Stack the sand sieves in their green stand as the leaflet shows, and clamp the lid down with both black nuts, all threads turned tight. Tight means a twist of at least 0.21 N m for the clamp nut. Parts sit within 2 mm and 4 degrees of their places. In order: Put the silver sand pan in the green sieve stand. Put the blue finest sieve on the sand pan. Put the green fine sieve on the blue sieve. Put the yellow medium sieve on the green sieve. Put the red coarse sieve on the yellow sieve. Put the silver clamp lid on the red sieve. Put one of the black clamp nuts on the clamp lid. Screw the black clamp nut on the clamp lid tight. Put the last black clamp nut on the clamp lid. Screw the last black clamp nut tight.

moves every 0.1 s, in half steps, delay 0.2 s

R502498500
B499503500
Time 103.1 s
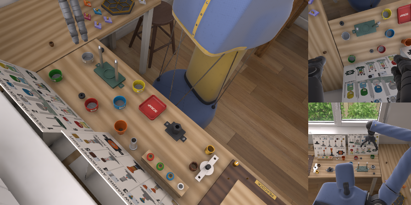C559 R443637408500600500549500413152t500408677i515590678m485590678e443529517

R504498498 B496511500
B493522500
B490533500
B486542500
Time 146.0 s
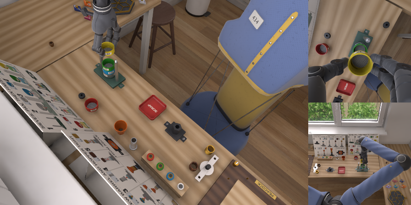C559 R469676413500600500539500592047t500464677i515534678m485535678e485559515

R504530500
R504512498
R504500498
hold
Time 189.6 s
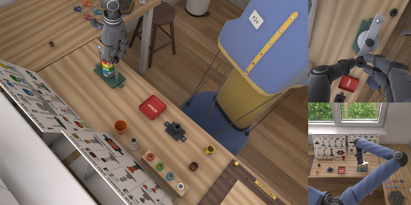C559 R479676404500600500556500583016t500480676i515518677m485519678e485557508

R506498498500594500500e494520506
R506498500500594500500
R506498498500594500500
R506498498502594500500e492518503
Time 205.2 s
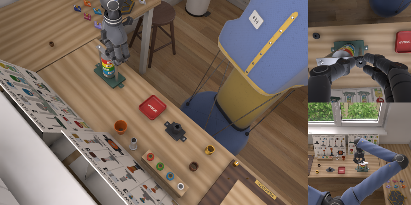C559 R479676406499600500550500414016t500480676i515518678m485519678e481566510

R506498496500592500500
R506498496500590500500e498506500
R506498496500588500500e502492498
R506498496500590500500
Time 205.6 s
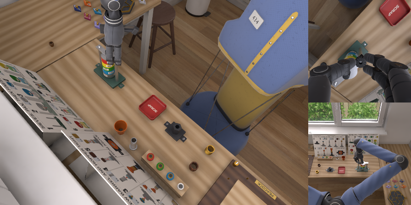C559 R479676406499600500473500404016t500480676i515518678m485519678e481567510

R506498496500592500500t500509497i500495498m500495498e498508504
R504500496500590500500t500504499i500498499m500498499e502494500
R504498496500578500500t500499500i500501500m500501500
R504498496500524500500t500498500i500502500m500502500
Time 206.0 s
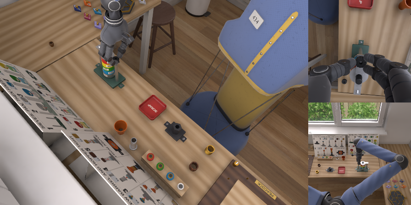C559 R480676405500600500418500442017t500480677i515519678m485520678e481566510

R502498498500460500500t500497500i500503500m500503500e502496504
R502496500500422500500t500497500
R502494500500410500500e504492504
R502494500498406500500
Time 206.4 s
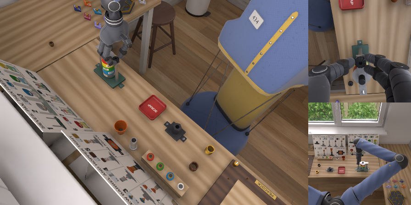C559 R480676405500600501441500419023t500476677i515522678m485523678e481565509

R502494500500404500500i500501500e504490502
R500496500500406500500
R500498498500406500500e504490498
R500498500500406500500
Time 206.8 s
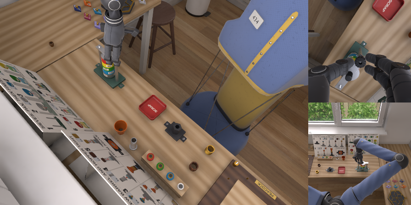C559 R479676405500600500501500400025t500476677i515523678m485523678e482562509

R500496498500406500500i500501500e504490498
R500496498500406500500
R502498498500406500500e504490498
R502498498500406500500
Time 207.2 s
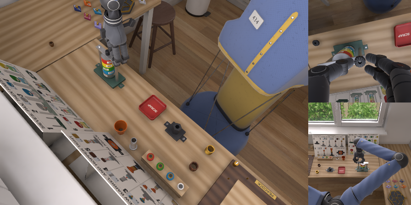C559 R479676405500600500573500432025t500476677i515523678m485523678e483560509

R502496498500404500500e504490498
R502496498500404500500
R504496496500406500500e502490496
R504498496500406500500
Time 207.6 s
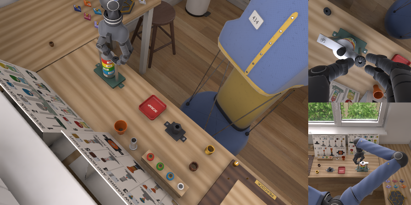C559 R479676405500600500599500490025t500476677i515524678m485523678e485557508

R502498498500406500500e504488496
R502498498500406500500
R504496498500406500500e506488498
R504496498500406500500
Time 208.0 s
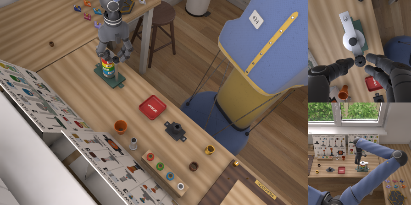C559 R479676404500600501576500565025t500476677i515524678m485523678e486553506

R504496498498406500500e506488498
R504498498500406500500
R504496498500406500500
R504498498500406500500e504492498
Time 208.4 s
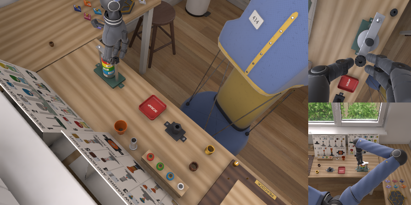C559 R479676404499600501513500599025t500476677i515524678m485523678e487550505

R504498500500406500500e508484497
R504498500500406498500
R504498500500406498500e506488498
R504500500500406500500
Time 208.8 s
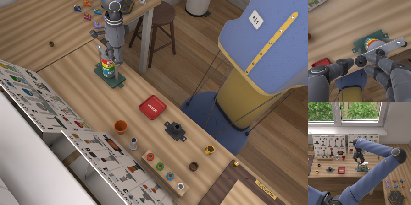C559 R480676404500600501444500583025t500476677i515524678m485523678e489546503

R504500500498404500500
R504500500498406500500t500504500i500496500m500496500
R504500502500412500500t500505500m500495500e485530513
R504498500500424500500t500505500i500496500e474552520
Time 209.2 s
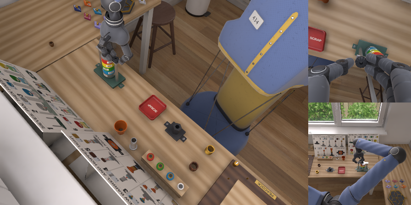C559 R480677405499600500403500525022t500477677i515522678m485522678e490544503

R502500500500454500500t500505500i500499500m500501500
R502498498t500503498i500498499m500498499
Rt500507497i500496499m500496499
Rt500510496i500493498m500492498
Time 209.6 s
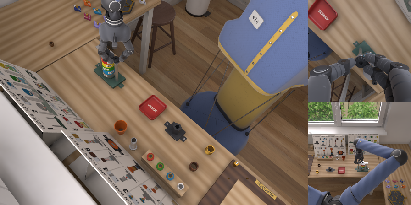C559 R480677405500600500400500497019t500480677i515521678m485521678e487550505

R502498498500506500500t500511496i500491497m500490497
R500498498500540500500t500518492i500486495m500485494
R500498498500576500500t500520490i500485494m500483493
R500498498500592500500t500522490i500485494
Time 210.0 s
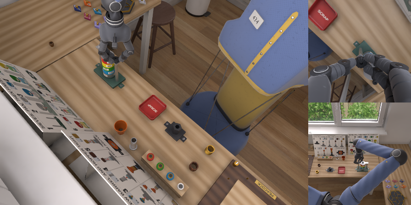C559 R480677405500600500400500510016t500481676i515519677m485519678e487551505

R500498498500594500500m500484494e492518503
R500498498500594502500t500521491
R500498498502594502500
R500498500500594500500e494518504
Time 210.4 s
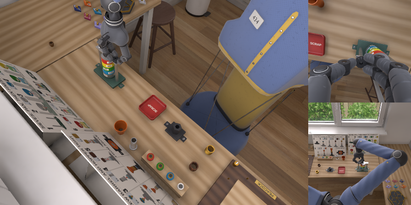C559 R480677404499600500437500578015t500481676i515519677m485519677e485554506

R500498500500594500500
R502498500500594500500
R502498500500594500500e496514504
R502498500502594500500
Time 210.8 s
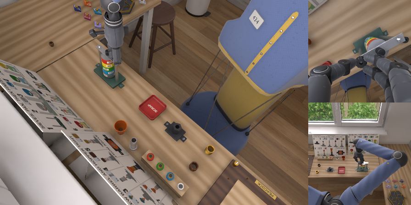C559 R479677404500600500505500600015t500481676i515519677m485518677e484558507

R502498502502594502500
R502498502502592502500
R504498502500592500500e496516506
R504498502500594500500
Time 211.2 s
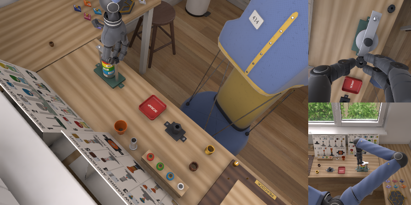C559 R479677404500600500569500572015t500481676i515519677m485518677e483561508

R504498502500590500500e498508504
R504498500500576500500e506484498
R506498500502560500500e506482496
R506498500502552500500
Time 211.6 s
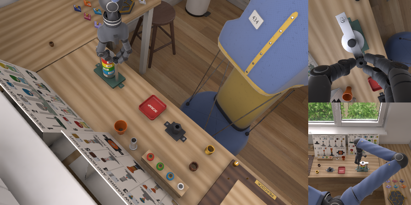C559 R478677405500600500599500517015t500481676i515519677m485518677e483560508

R506498500500552500500e498508504
R506498500500552500500
R506498500500550500500
R506498498500550500500
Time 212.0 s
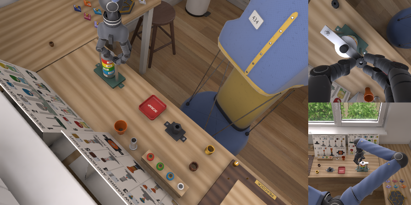C559 R478677405500600500597500477015t500481676i515518677m485518677e483560508

R506498498500552500500e498508502
R506498498500552500500
R506498498500552500500
R504498498500552500500
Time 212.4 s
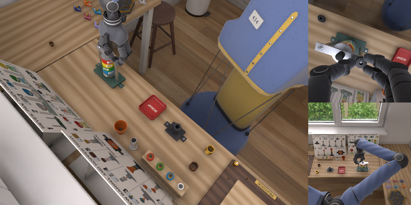C559 R479677406500600500581500442014t500481676i515516676m485519677e483562509

R504498496500550500500i500489496m500483494e498506500
R504496496500538500500e502494496
R502496496500524500500e504488496
R502498496500518500500e504486496
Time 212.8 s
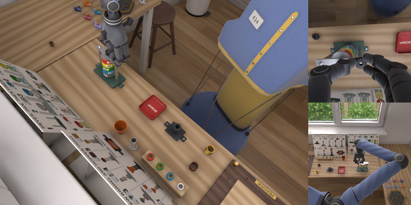C559 R479677406500600500559500419014t500481676i515515676m485520678e483562509

R502498498500496500500e498508506
Re495516508
hold
hold
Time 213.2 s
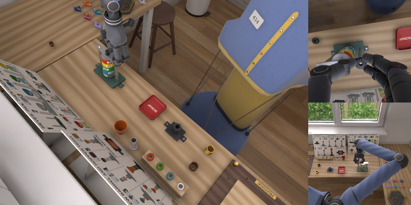C559 R479677406500600500559500419014t500481676i515515676m485520678e483562510

hold
R502498498
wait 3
Rt500518493i500492498m500485495
Rt500507497i500497499m500494498
Rt500499500i500501500m500501500
Rt500498500i500502500m500502500
Rt500497500i500503500m500503500
R502498500
hold
Ri500502500
hold
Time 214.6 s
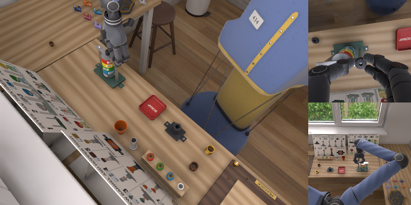C559 R479677406500600500559500419022t500477676i515519677m485524678e483562510

hold
R502484498m500499500
R502472500t500496500i500505500m500503500
R497462508t500494500i500507500m500504500e517470511
R492458519500498500500t500494500i500507501e527454518
R486464531500486500500m500503500e524468530
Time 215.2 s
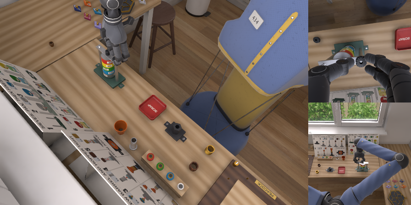C559 R478673407500600500559500419028t500474676i515523677m485526678e485558511

R481480539500470500500e515492539
R479492540500450500500e511502537
R481494539500436500500i500501500e511502535
R481496539500432500500e511502533
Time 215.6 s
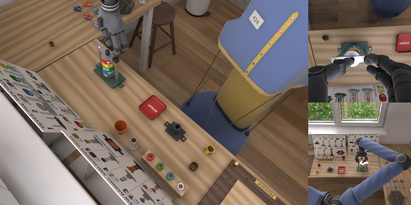C559 R475668414500600500571500430035t500471676i515527678m485528678e489553518

R483496537500430502500e510504529
R483500539502430502500e510504531
R481500539500430500500e510504529
R481504537500430500500e506512531
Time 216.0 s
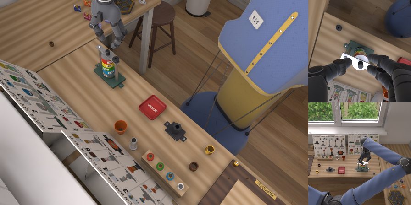C559 R470668422500600500597500476035t500471676i515528678m485528678e492553526

R481506537500430502500e502524532
R481510537500430502500
R483512537500430500500
R485514535502430500500
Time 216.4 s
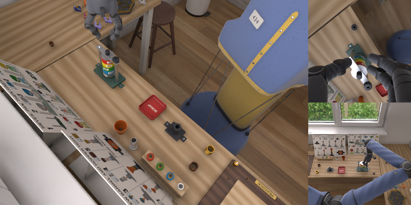C559 R465669431500600500596500529035t500471676i515528678m485528678e494557533

R485518533502432502500e506510521
R486522531500438502500e506510521
R486526531500448500500e502516520
R483542537500470500500e498528522
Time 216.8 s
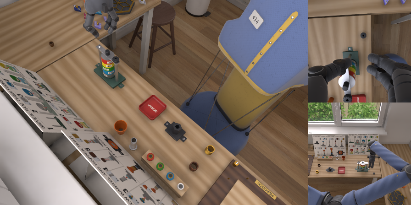C559 R461675440500600500564500577035t500471676i515528678m485528678e495559538

R481562539
R483580535
R488590527
R495588516500500502500e481566511
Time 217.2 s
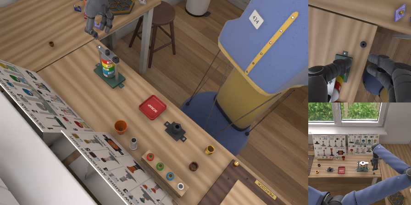C559 R457686447500600500553500585035t500471676i515528678m485528678e494566542

R499578508e481578515
R502554504e485568511
R502530502e491544507
R504512498e496522502
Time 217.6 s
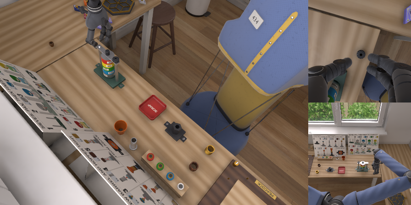C559 R455705450500600500552500585035t500471676i515528678m485528678e490580544

Re500510504
hold
hold
R500502500500490500500t500502500i500497500m500497500
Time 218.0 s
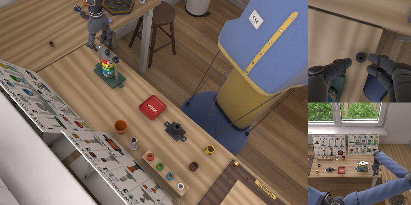C559 R455708450500600500553500585035t500471676i515528678m485528678e490583545

R498510502500480500500i500498500
R500518502500482500500i500498500
R502520500500488500500t500502500i500499500e494524500
R502520500t500499500i500501500e494534504
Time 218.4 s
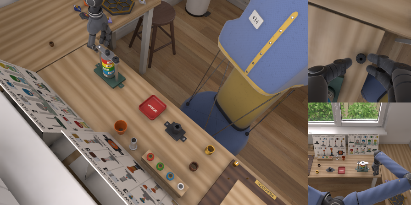C559 R455710450500600500543500590031t500472676i515526678m485526678e489584544

R502518500500498500500t500502500i500498500m500497500e496532506
R502508500t500500501i500499500m500499500e498520504
R502500498i500499500m500501500
Rm500501500
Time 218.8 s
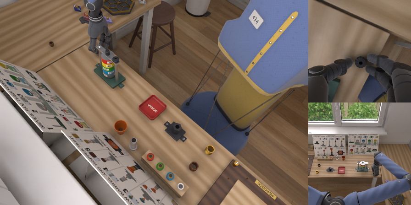C559 R454715451500600500541500591029t500473676i515525678m485524678e488589545

Rt500504500i500497500m500496500
Rt500506500i500496500m500495500
Rm500495500
Rt500506500i500496500m500495500
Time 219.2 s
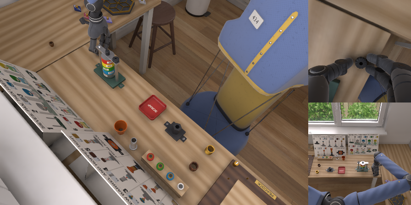C559 R454714450500600500541500591027t500475677i515524678m485524678e488589545

Rt500506500i500496501m500495500
Rt500501500i500496501m500499500
Rt500503499i500499500m500498499
Rt500505497i500498498m500496498
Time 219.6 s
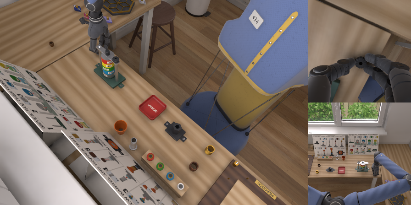C559 R454714450500600500541500591019t500479678i515520678m485520679e488589545

Rt500509497i500496498m500493498
Rt500509497i500495498m500493498
hold
hold
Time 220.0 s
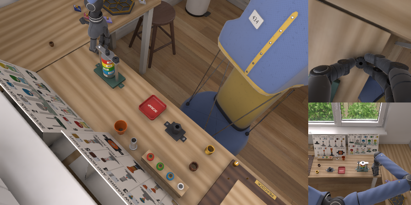C559 R454714450500600500541500591017t500480677i515520678m485520678e488589545

R502484500
R502470498
R502444498
R502420498
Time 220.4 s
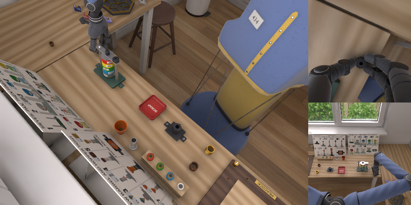C559 R454712451500600500541500591017t500481677i515520678m485520679e489588546

R504404494e513462507
R505396492e514456503
R505394486e510458495
R506402480502498500500e507458489
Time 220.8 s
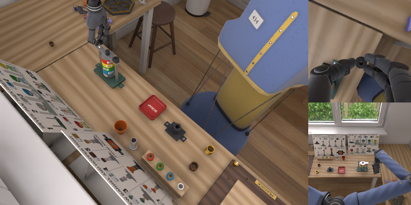C559 R455695450500600500541501591017t500481677i515520678m485520679e492580548

R506422476502494500500e504452478
R506442478502486498500e504448474
R506458480500464498500e506458480
R506468480500440500500e503472484
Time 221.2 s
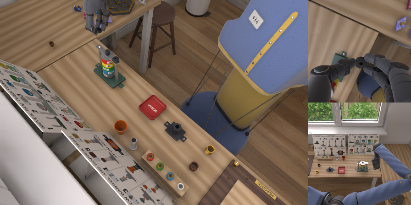C559 R456677446499600500538500593017t500481677i515520678m485520679e494569544

R508474481500430500500e499482484
R510476479500430498500e497482484
R508478475500430500500e497482482
R508480473500430500500e496486480
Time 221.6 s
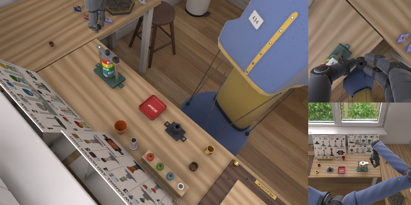C559 R457670441500600500487500599017t500481677i515520678m485520679e494563540

R510484473500430500500e496486478
R510488471500430500500e496484478
R510492469498430500500e494488475
R510496469498430498500e494490475
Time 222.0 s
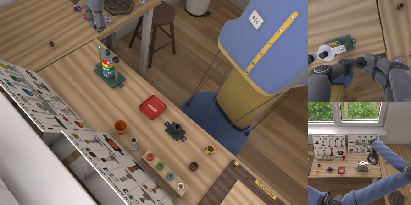C559 R458667436499600501443499582017t500481677i515520678m485520679e494558535

R510500469500436500500
R510502469500446500500
R510506473500468500500
R508510481
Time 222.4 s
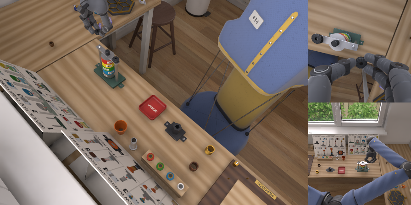C559 R460667428500600501408500540017t500481677i515520678m485520679e492555528

R505506490
hold
R502498500498500500500
hold
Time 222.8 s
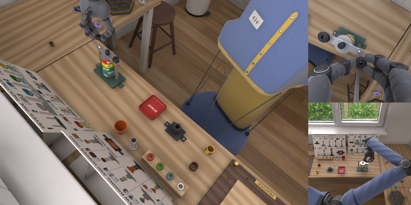C559 R461669426500600501407500536017t500481677i515520678m485520679e491556526

R504498498
R504498496
R502500494
R503504492
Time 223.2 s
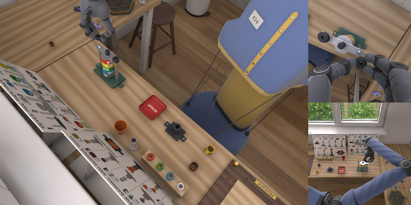C559 R461669426500600500406500535017t500481677i515520678m485520679e491556526

R503506492
R505504492
R505504492t500506498m500492497
R505504492
